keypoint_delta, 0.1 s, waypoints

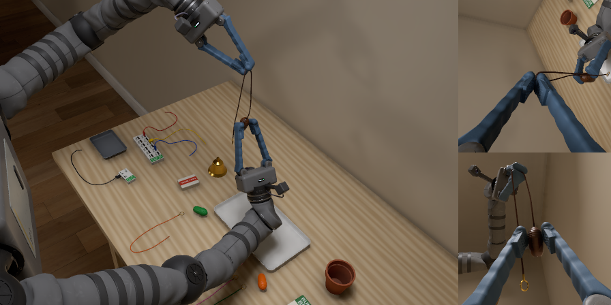R 78 714 824, -23 -81 54, 87 8 49, 22. L 66 542 829, 74 60 -32, -58 80 15, 0. Camera 1830, 3 70 71, 100 -5 0

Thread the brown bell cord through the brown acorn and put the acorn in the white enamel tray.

R502497498513506515478503494 L500500500
